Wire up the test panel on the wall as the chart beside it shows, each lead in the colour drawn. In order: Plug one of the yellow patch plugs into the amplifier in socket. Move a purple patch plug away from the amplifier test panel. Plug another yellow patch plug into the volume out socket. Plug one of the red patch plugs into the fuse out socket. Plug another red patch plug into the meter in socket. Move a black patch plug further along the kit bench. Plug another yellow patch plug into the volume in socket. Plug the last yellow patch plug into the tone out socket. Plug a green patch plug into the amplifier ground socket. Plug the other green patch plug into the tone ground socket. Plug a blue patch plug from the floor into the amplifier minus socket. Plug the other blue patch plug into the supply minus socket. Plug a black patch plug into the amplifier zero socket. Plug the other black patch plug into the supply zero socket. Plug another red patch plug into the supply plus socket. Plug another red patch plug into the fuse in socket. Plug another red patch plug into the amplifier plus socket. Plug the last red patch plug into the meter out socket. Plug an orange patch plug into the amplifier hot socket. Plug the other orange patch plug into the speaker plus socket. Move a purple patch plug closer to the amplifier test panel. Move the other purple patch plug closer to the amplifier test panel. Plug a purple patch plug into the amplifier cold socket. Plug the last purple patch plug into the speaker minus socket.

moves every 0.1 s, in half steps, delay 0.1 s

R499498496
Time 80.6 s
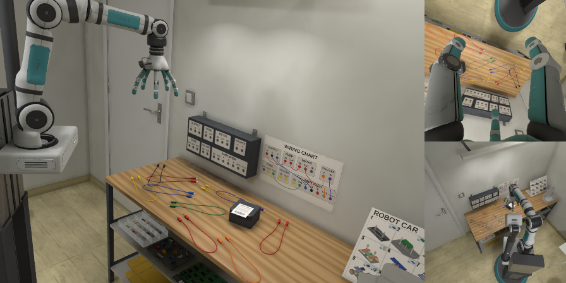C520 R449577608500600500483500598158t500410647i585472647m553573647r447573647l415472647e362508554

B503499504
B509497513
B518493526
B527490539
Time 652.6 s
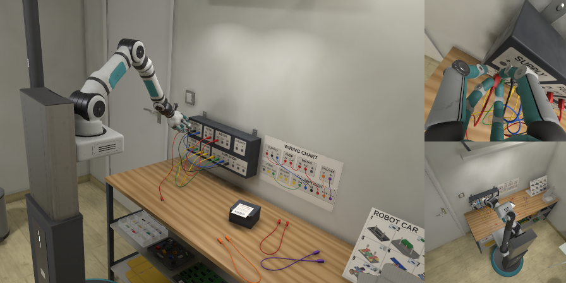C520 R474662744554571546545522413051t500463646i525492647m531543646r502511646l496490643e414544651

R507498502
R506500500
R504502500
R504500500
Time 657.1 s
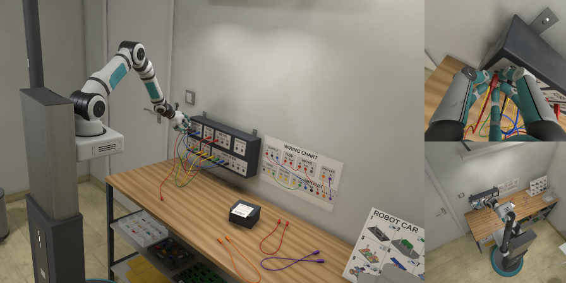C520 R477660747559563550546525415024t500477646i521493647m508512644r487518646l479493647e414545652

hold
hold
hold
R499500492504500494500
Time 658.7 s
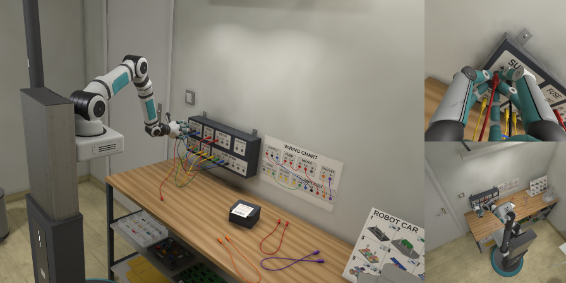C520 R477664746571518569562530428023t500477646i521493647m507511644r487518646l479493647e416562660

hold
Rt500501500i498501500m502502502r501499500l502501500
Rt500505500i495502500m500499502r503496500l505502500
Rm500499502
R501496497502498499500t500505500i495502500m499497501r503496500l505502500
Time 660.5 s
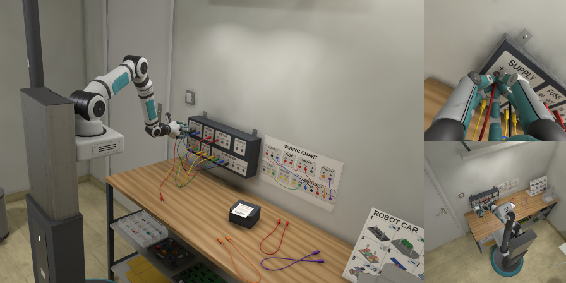C520 R477664747570517569563530428007t500488645i511497646m505508646r493510645l489497646e416562660

Rt500528479
R505498502l537511466
R512498510
R518498514
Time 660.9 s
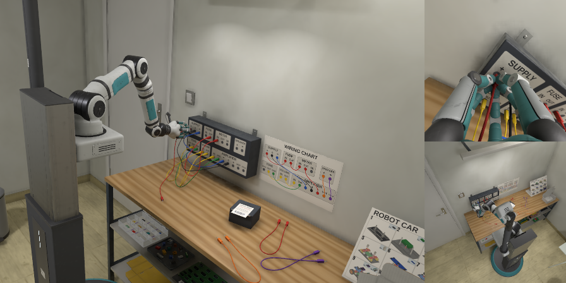C520 R478664747570517569563530428006t500488645i511498646m505508645r493510645l489497646e416562660

R519498516
R518498514m478468465l537511465
R520498518
R520498518
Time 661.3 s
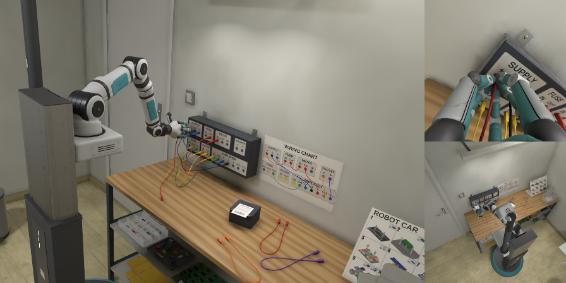C520 R479664748570517569563530428006t500488645i511498646m504509645r493510645l489498646e417564660

hold
hold
R513498512
R507498506
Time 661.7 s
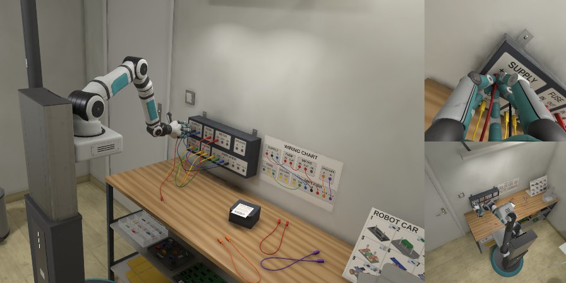C520 R479664748570517569563530429006t500488645i511498645m504509645r493510645l489498646e417563660

R500498500
R495498493
R495498493
hold
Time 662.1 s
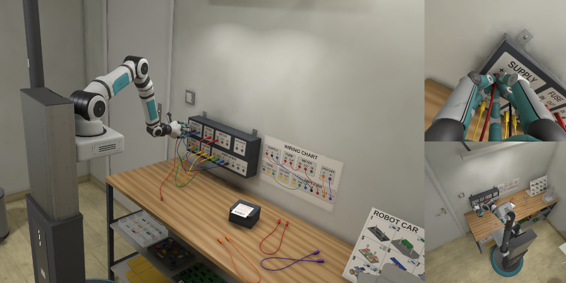C520 R479664748570517569563530429006t500488645i511498646m504509645r493510645l489498646e417562660

hold
R499498496t500515491i478506485m488482485r513482486l522506485
Rt500500499i499500500m500499500r500499500l501500500
R499498496t500499500i501500500m500501500r500501500l499500500
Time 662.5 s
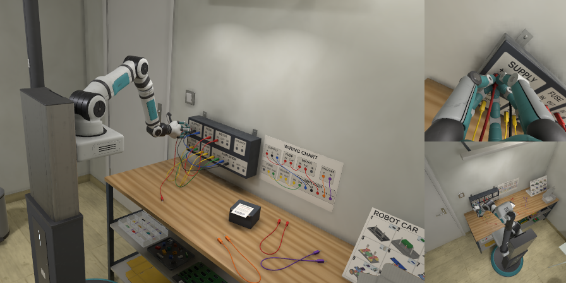C520 R479664748570517569563530428008t500487646i512498646m505509646r492510646l488497647e417562660

R496498495r500500499
R485498484t500500499i500500499m500500499r500500499l500500499
R469496469t500500499r500500499l500500499
R454486453497500503500t500496500i503498499m502503499r498503500l496499500
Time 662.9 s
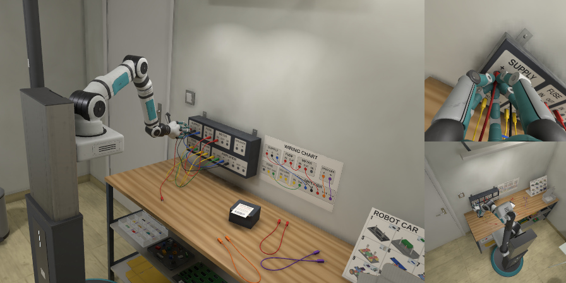C520 R475664744570518569563530429011t500486645i513497646m506511646r491511646l487497646e415560660

R446476443493500509500t500491501i509496500m507508500r495507500l491497500
R444466442486500514500t500487501i512495500m509511500r493510500l488495500
R448460447483500517500t500488501i512495501m509510501r492511501l486494500
R458464458485502516500t500493501m506507501r495507501l491496501
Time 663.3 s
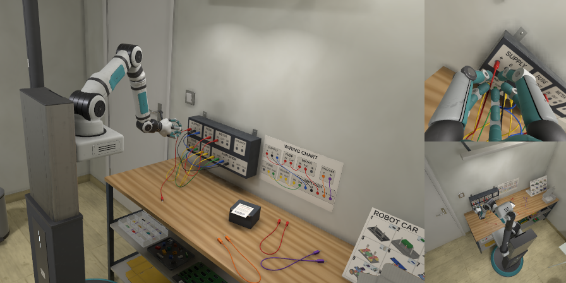C520 R463658733568531567560530426034t500474646i523493646m514520646r485520646l477493646e408544653

R472474472489502511500
R488486485l499500500
R498494494499500503500
hold
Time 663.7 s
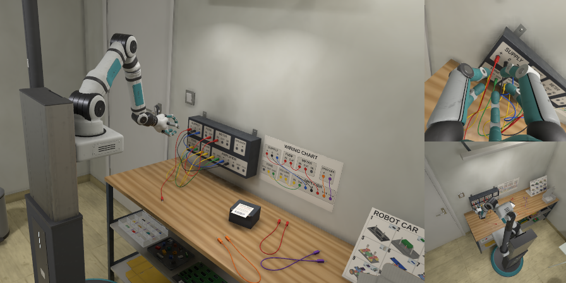C520 R459655729566537565558529424042t500471647i528491647m517523647r483524647l472491646e406538649

hold
R499476496
R499456498
R499452498
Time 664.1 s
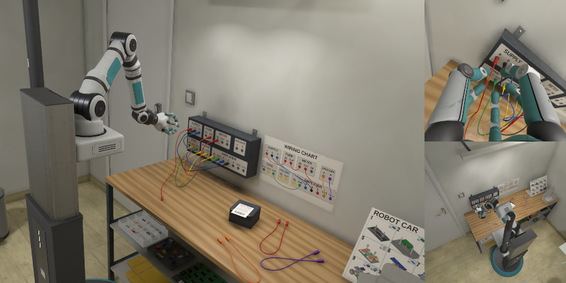C520 R459650729566538565558529424042t500471647i528491647m517523647r483524647l472491646e405534646

R500458496
R501476497
R501490497
hold
